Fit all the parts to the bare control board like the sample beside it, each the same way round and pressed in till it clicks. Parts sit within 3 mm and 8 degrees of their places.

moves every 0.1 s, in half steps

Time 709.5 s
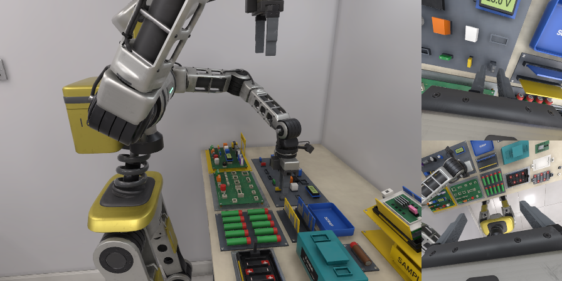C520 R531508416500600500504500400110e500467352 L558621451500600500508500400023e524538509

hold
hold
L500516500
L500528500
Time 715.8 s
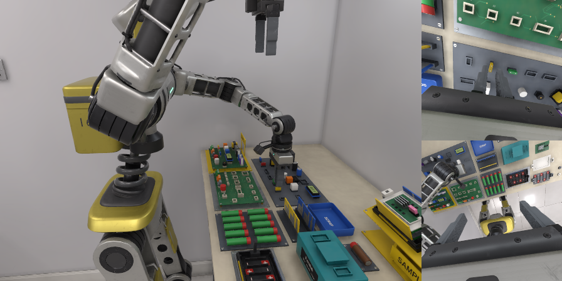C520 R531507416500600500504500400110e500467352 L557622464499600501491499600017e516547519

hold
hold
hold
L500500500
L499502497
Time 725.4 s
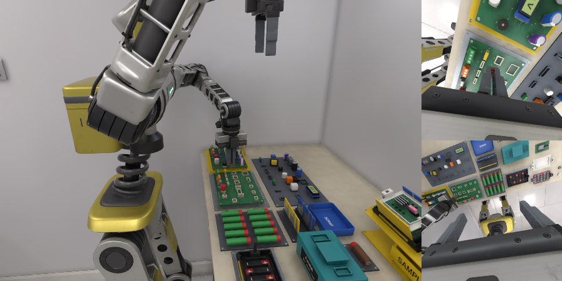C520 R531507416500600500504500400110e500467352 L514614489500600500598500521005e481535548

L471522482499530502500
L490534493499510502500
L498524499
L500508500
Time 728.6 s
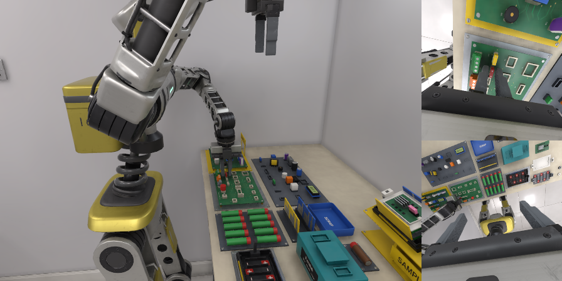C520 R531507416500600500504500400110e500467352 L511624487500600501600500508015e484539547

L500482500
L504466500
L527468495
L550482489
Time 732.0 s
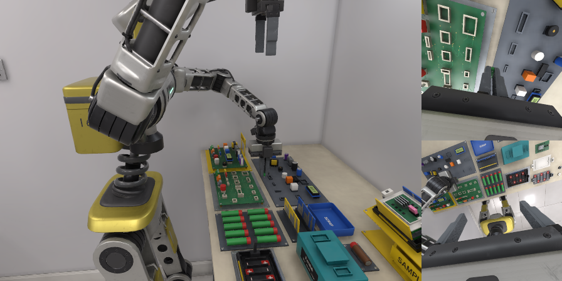C520 R531507416500600500504500400110e500467352 L546618477500600501600500508005e505539534

L369500510e439496548
L371508509e441504540
L395510507499498502500e454504527
L425510504
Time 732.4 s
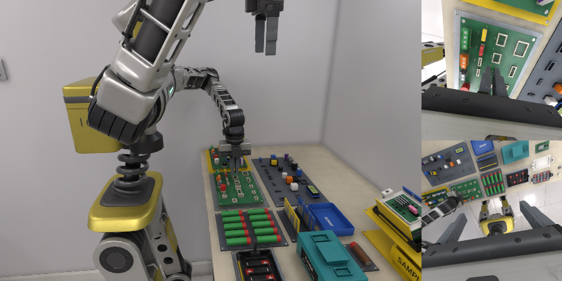C520 R531507416500600500504500400110e500467352 L519619479500600501600500508005e493539542

L460506501
L487502500
hold
hold
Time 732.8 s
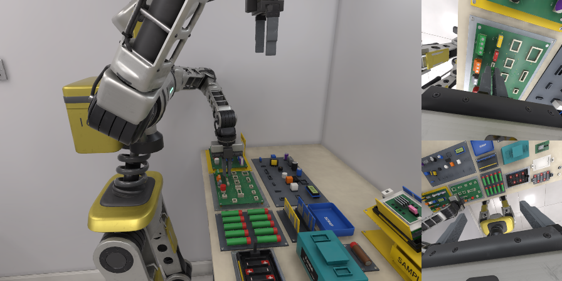C520 R531507416500600500504500400110e500467352 L511620479500600500600500509005e491539544

L503510504500502500500
L503518504
L502522501
L500522500
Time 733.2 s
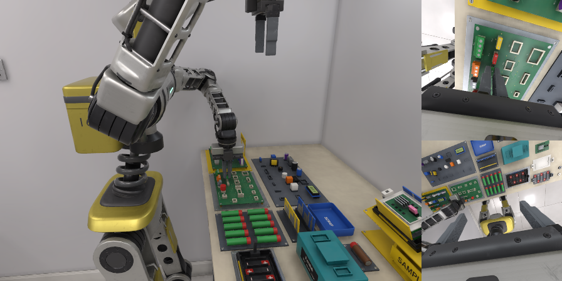C520 R531507416500600500504500400110e500467352 L512622480500600500600500508005e491540543

L501524503
L501532503
L501534503
L501534503
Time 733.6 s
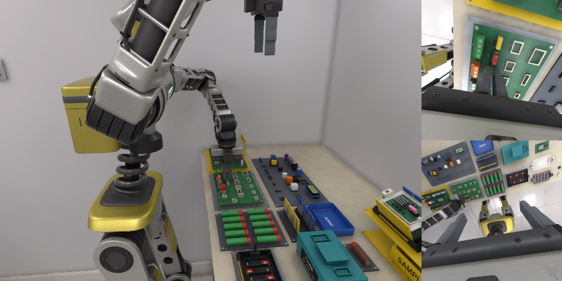C520 R530507416500600500504500400110e500467352 L512623480500600500600500508005e491541543

hold
L500530504
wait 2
L501514503
L499500502
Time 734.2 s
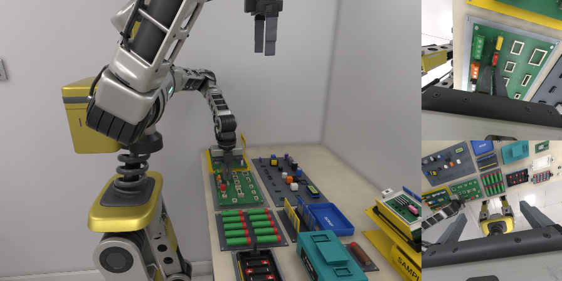C520 R531508416500600500504500400110e500467352 L512624480500600500600500508005e491541543

L499498502
hold
hold
hold
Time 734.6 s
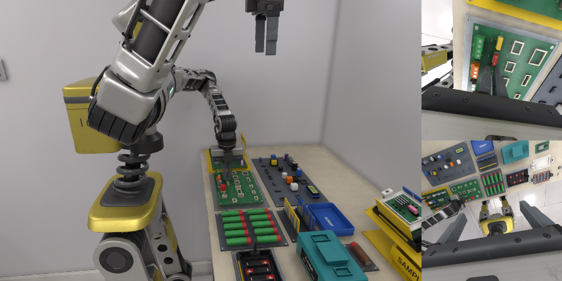C520 R531507416500600500504500400110e500467352 L512624480500600500600500508005e491541543

L499500502500500500510
hold
L500502500
L501496498
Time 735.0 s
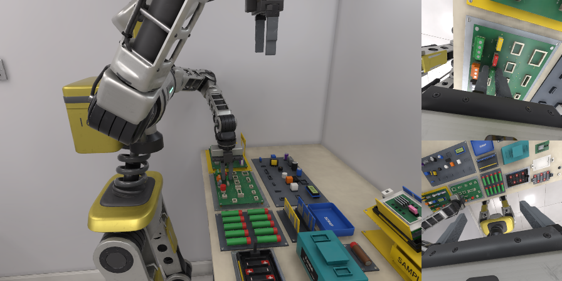C520 R531507416500600500504500400110e500467352 L511624480500600500600500508015e491541543

L500468500
L505440504
L518448522
L537470542
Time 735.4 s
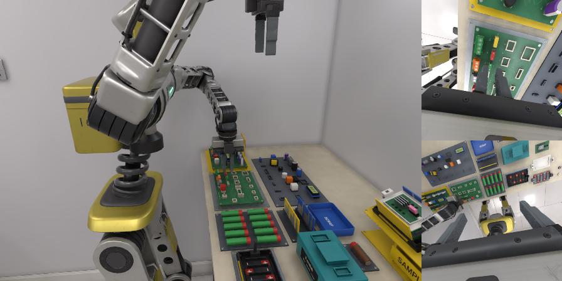C520 R531507416500600500504500400110e500467352 L513615482500600500600500508015e488537545

L555484565
L568488580
L572492586
L572496586
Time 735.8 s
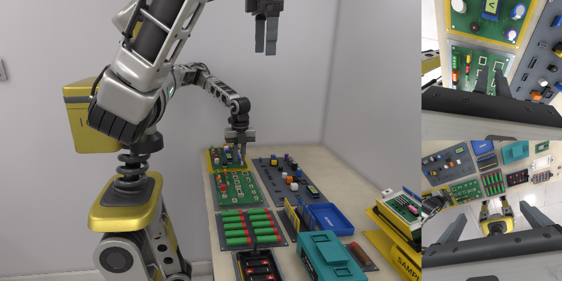C520 R531507416500600500504500400110e500467352 L525612495500600500600500508015e481534548

L572500586e499488502
L574506587
L574522587
L569538582
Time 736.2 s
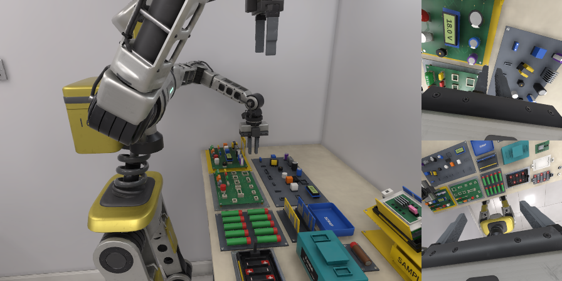C520 R531507416500600500504500400110e500467352 L542614516500600500600500508015e483533548

L555546569
L540542550
L521526526
L507508508
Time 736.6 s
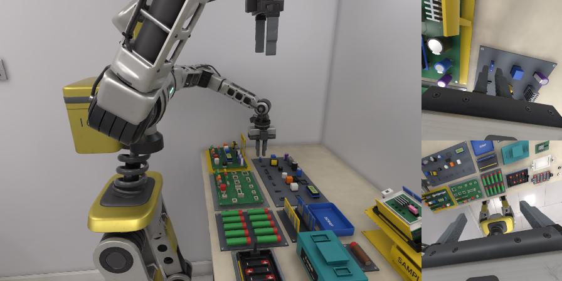C520 R531507416500600500504500400110e500467352 L551621527500600500600500508015e489536545

hold
L500500500
L500502500
L498512499500498500500
L496524498500496500500
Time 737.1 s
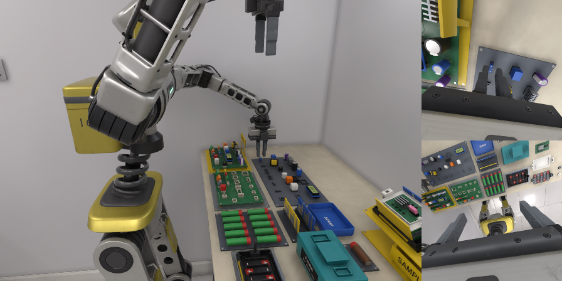C520 R531507416500600500504500400110e500467352 L551622527500600500600500508015e489536545

L496524498
L498516499
L500508500
L500504500500500500485
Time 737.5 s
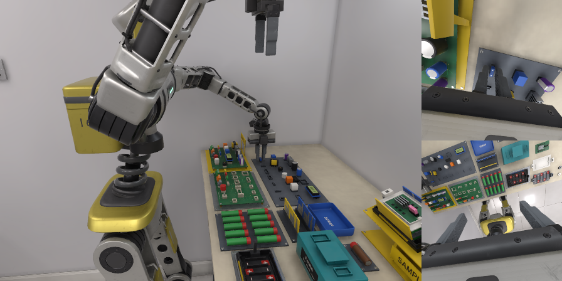C520 R531507416500600500504500400110e500467352 L551626527500600500600500510015e489537544

L500502500
hold
hold
L500496500
L500476500
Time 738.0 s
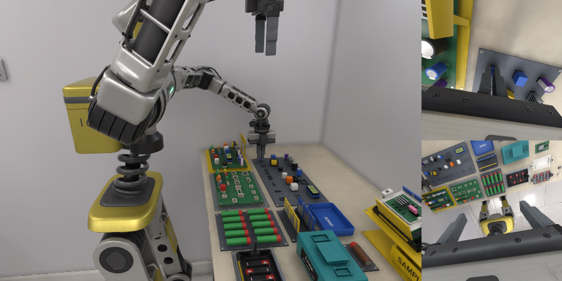C520 R531507416500600500504500400110e500467352 L551626527500600500600500510005e489537544

L497450496
L483430476
L464422449
L448430424
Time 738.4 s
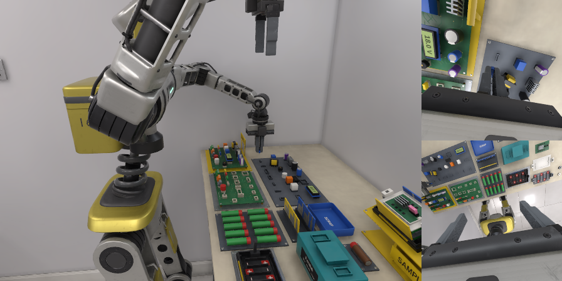C520 R531507416500600500504500400110e500467352 L547613522501600500600499510005e484533547

L435446409
L430470402499502502500e491488505
L428488401
L429500399
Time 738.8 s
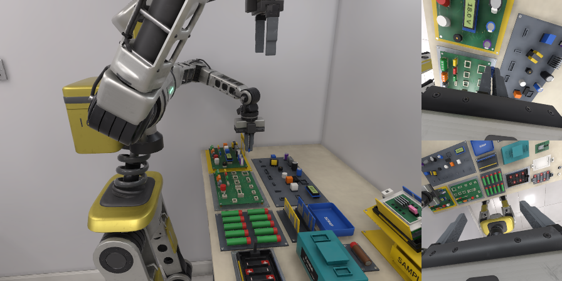C520 R531507416500600500504500400110e500467352 L533605501500600500600499509005e481531548

L429506399
L429508399
L431516404
L444540422
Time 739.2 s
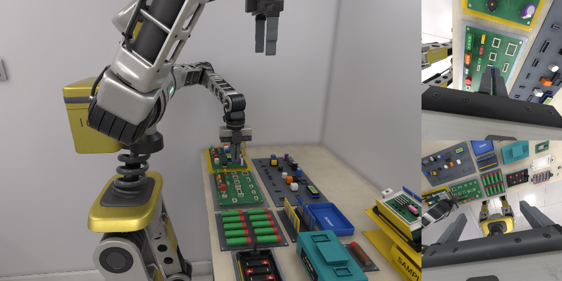C520 R531507416500600500504500400110e500467352 L518607480500600500600500509005e490534544

L461562443499502502500e552534465
L479560470e533530474
L494546490e513522486
L500526500e503512495
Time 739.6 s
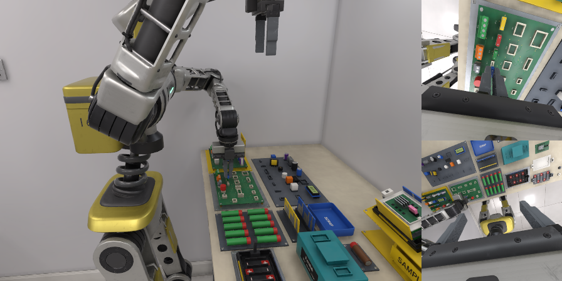C520 R531507416500600500504500400110e500467352 L512619472499600500600501508005e498540539

hold
hold
hold
L499506502
L499514502499498497500
